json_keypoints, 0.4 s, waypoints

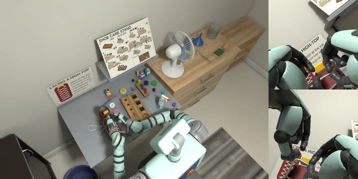R 555 64 172, 70 59 -41, 55 -8 83, 0, tips 15 32 91, 16 43 92, 6 37 55. L 545 88 184, 62 -23 -75, -77 2 -64, 6, tips 14 -26 90, 15 -53 92, 5 -36 62. Base. Camera -18 365 1505, 42 -36 -83, -62 -78 3
{"right": {"points": [470.8, -6.4, 220.7, 549.2, 64.8, 163.5, 560.2, 63.3, 180.1], "thumb": [14.7, 31.8, 91.0], "index": [15.8, 43.4, 92.2], "middle": [5.7, 37.1, 54.5]}, "left": {"points": [470.9, 115.4, 274.5, 534.9, 87.9, 176.0, 554.9, 87.2, 192.6], "thumb": [14.1, -26.1, 90.0], "index": [14.7, -53.0, 91.6], "middle": [5.3, -36.2, 62.1]}, "base": [0.0, 0.0, 0.000]}

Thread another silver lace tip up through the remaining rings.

{"right": {"points": [470.8, -6.2, 220.6, 549.3, 65.0, 163.3, 560.3, 63.5, 180.0], "thumb": [14.7, 36.7, 89.0], "index": [16.7, 38.4, 89.1], "middle": [5.7, 37.1, 55.3]}, "left": {"points": [479.2, 110.0, 263.1, 543.1, 81.4, 164.8, 563.0, 80.9, 181.2], "thumb": [14.2, -26.2, 90.0], "index": [14.6, -52.8, 91.5], "middle": [5.3, -36.3, 62.3]}}
